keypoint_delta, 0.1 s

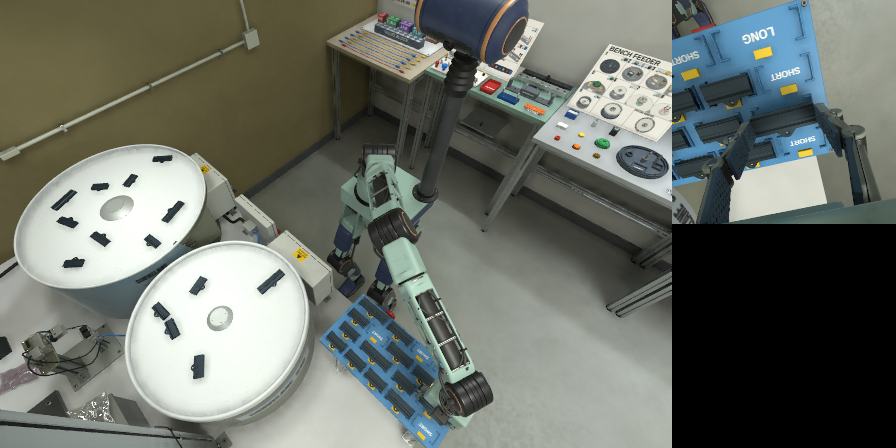R 233 991 96, -1 100 0, 72 1 -69, 78. Base. Camera 1011, -2 82 57, 100 3 0

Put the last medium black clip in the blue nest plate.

R500500500504500496496500504 B500500500
